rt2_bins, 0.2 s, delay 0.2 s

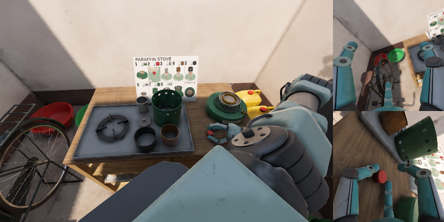R 246 -494 886, 79 49 -37, 62 -63 48, 49, tips 0 -33 146, 28 16 146, -28 16 146. L 474 310 1393, 86 -38 -35, -39 -92 5, 142, tips 0 82 147, 71 -41 147, -71 -41 147. Base. Head -38 49. Camera 84 -49 1516, 52 -41 -75, -62 -78 0

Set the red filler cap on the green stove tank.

0 127 128 131 115 146 129 156 128 128 128 128 128 128 128 128 128 128 128 128 128 128 128 0 128 128 128 128 128 128 128 128 128 128 128 128 128 128
